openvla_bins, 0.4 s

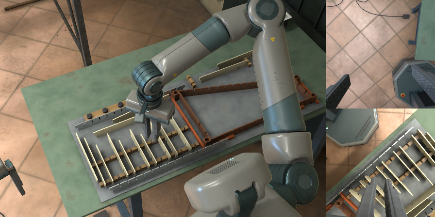R -34 82 1299, 1 62 79, -91 -32 26, 16. L -427 247 1101, 0 62 79, 79 -49 38, 128. Base. Camera 1257, 0 -62 -79

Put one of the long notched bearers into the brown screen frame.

121 160 145 128 163 172 32 128 128 128 128 128 128 255 128 128 128
